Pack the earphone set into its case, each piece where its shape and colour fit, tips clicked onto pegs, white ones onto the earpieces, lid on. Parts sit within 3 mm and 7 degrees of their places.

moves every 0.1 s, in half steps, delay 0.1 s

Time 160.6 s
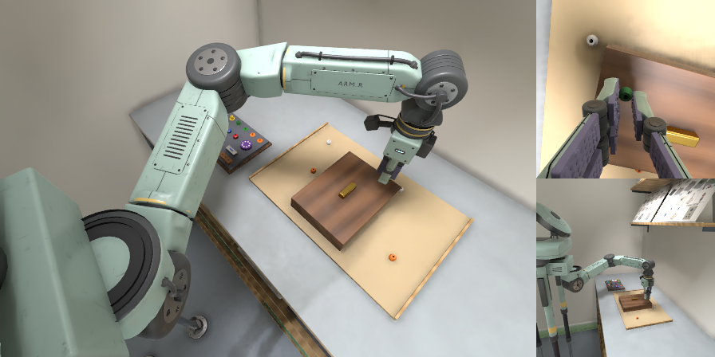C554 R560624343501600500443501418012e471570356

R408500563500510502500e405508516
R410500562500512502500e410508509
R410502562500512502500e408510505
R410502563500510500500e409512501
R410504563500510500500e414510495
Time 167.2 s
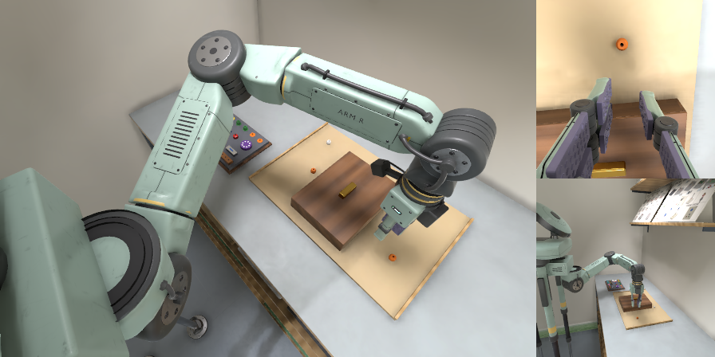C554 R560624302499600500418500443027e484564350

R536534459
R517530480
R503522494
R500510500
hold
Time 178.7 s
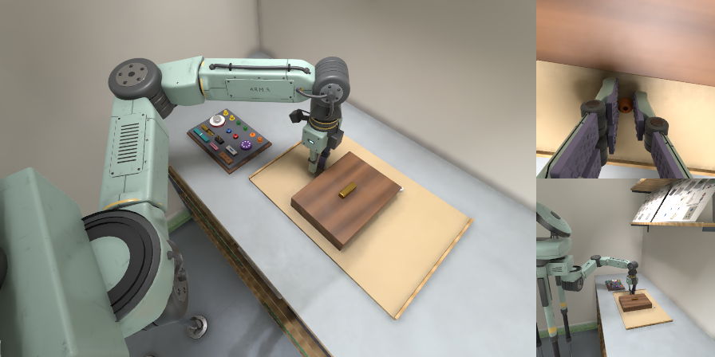C554 R527635358500600500435500424014e437577358

R438472549
R427482558e440500483
R422486563e436496478
R420492565e439498477
R420496565e443504477
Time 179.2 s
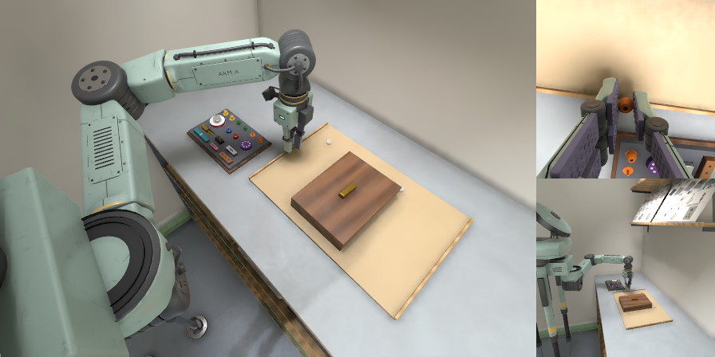C554 R507628373501600500435500424014e419576353

R420502563e447510478
R420506563e453512479
R429510556e462512482
R442514548e470510485
R461518533
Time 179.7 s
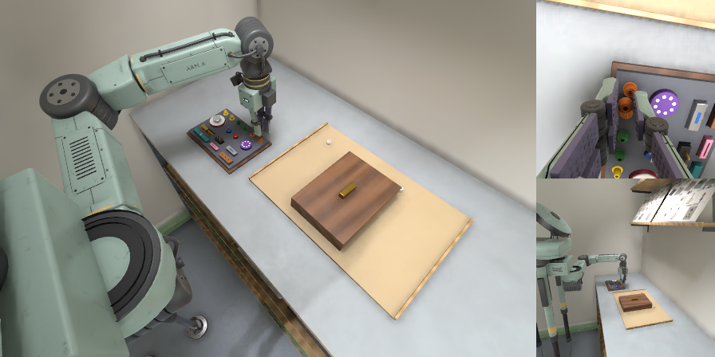C554 R488630389500600499435500424014e408579348

R479518517
R493510505
hold
R500500500
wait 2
R500504500
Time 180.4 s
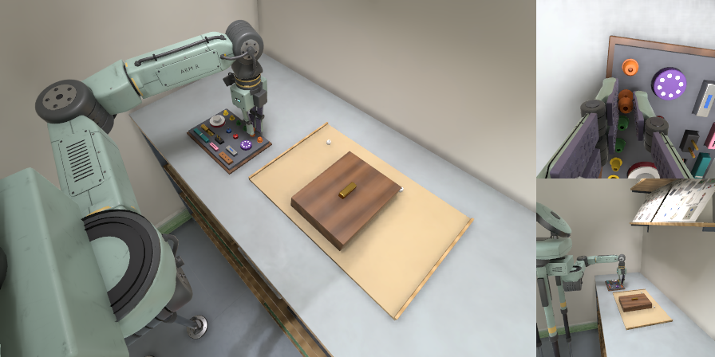C554 R485633391500600500435500424014e406580347

R500510500
R500514500
R500516500
R500520500
R500524500
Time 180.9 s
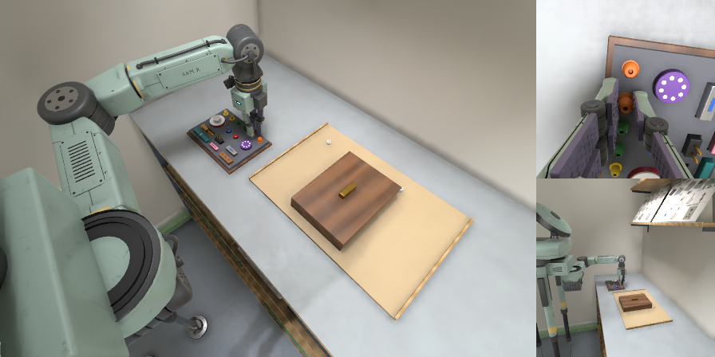C554 R485635391500600500435500424014e406582347

R500522500
R500514500
R500504500
R500498500
hold
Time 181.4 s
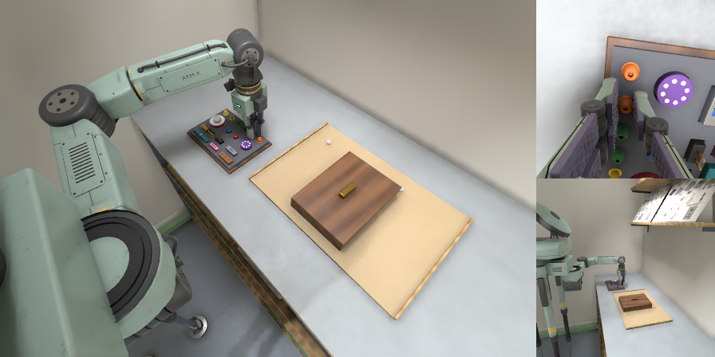C554 R485637391500600500435500424014e406583347

hold
R500498500500500500510
R500498500500500500505
hold
hold
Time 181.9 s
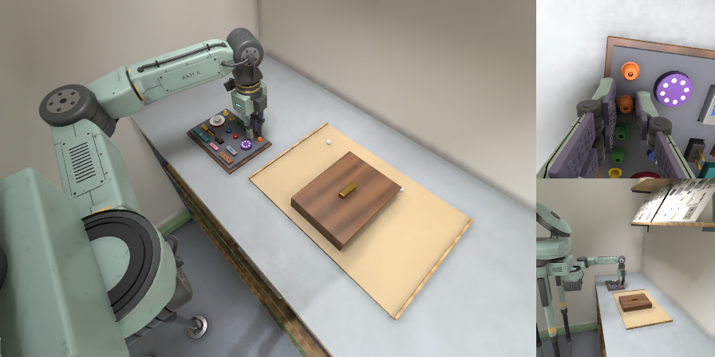C554 R485637391500600500435500424019e406583347

R500494500
R500484500
R508472499e508478501
R521464497
R541464494500500500507
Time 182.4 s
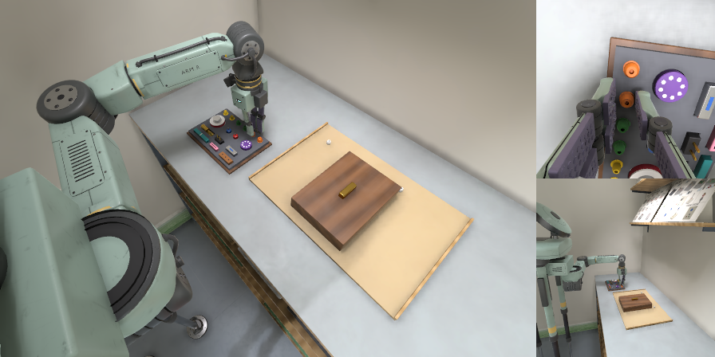C554 R487631391500600500435500424019e408580348

R570470490
R591480487
R601486485e584486533
R603492485e583484526
R605496485
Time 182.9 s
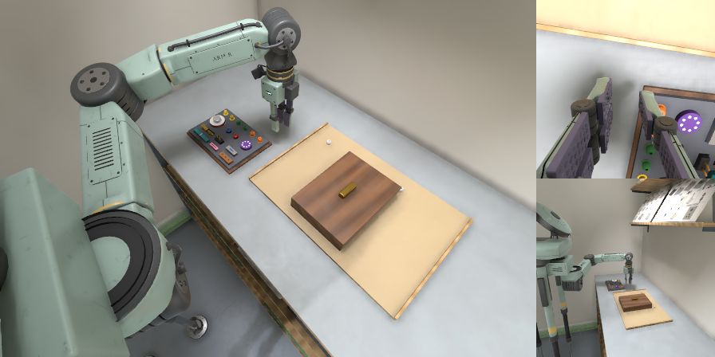C554 R510626387500600500435500424026e427576355

R605502485
R603506485
R597510486e587500511
R587516487e576498505
R568518490e558504503
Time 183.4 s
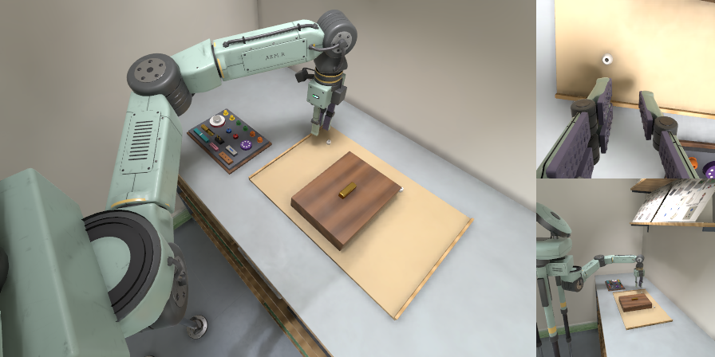C554 R536628384500600499435499424026e450576359

R541520494e538512504
R518514499
hold
R500502500
hold
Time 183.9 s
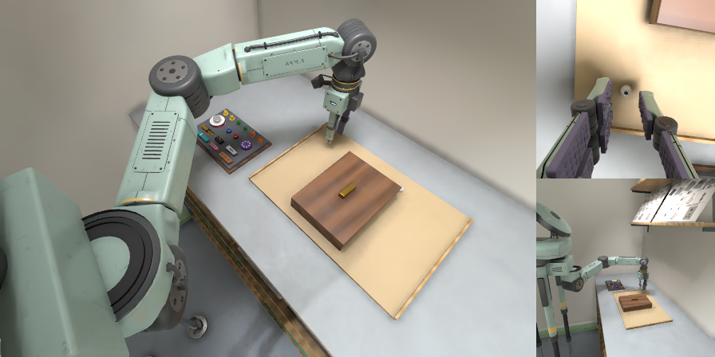C554 R542631383500600500435500424026e455578360

hold
R500514500
R500530500
R500540500
R500536500
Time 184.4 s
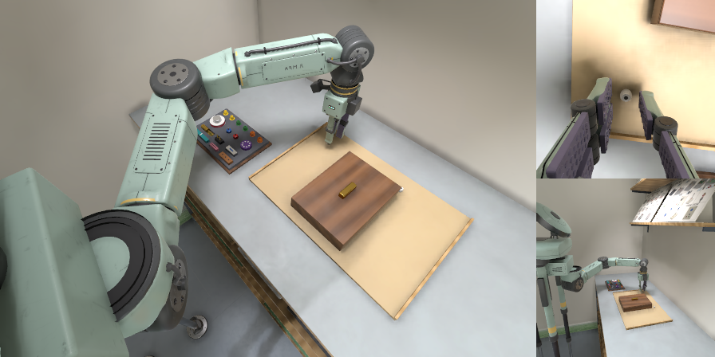C554 R542636383500600500435500424026e455581360

R498524500
R500514500
R500506500
hold
R500500500500498500474
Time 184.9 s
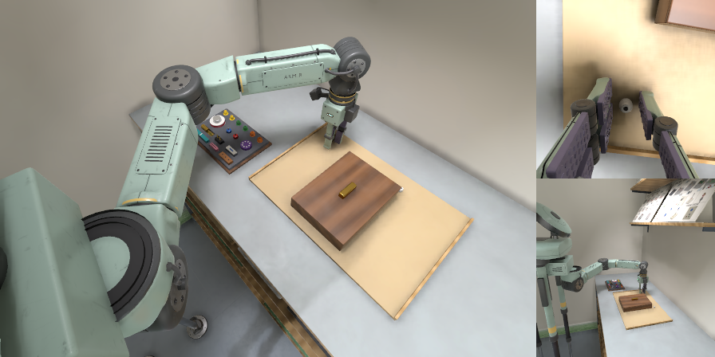C554 R542640383500600500435500424026e454583361

hold
hold
hold
hold
hold
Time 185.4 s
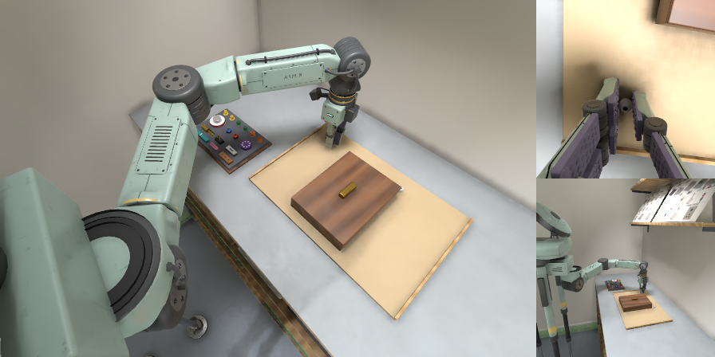C554 R542640383500600500436500423012e454583361

hold
hold
hold
hold
R500488500
R496474499e500480498
